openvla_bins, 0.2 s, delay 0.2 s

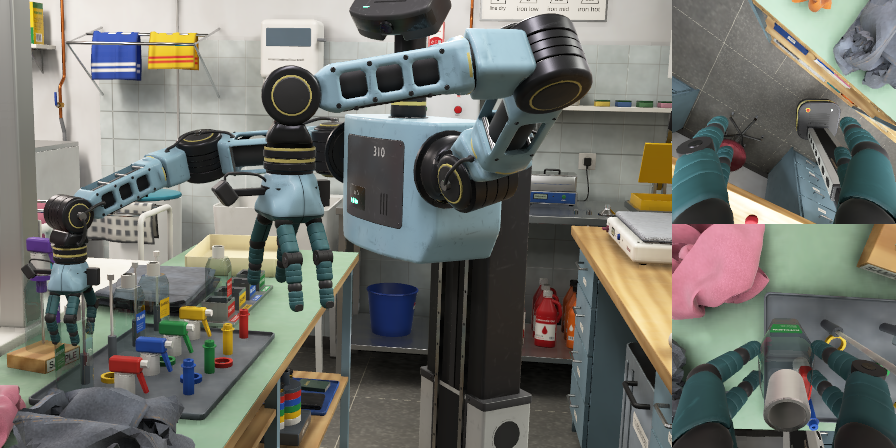R -484 199 1586, -2 99 17, 11 -16 98, 50, tips 19 -31 130, 19 36 131, -19 34 131, -19 -32 131. L -56 72 1011, -2 99 17, -44 -16 88, 112, tips 19 66 131, 19 -66 131, -19 -66 131, -19 66 131. Base. Camera 599, 2 -99 -16

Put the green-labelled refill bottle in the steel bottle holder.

129 93 122 128 128 128 80 128 128 128 128 128 128 128 128 128 128 128 128 128 128 128 128 128 128 255 128 128 128 128 128 128 128 128 128 128 128 128 128 128 128
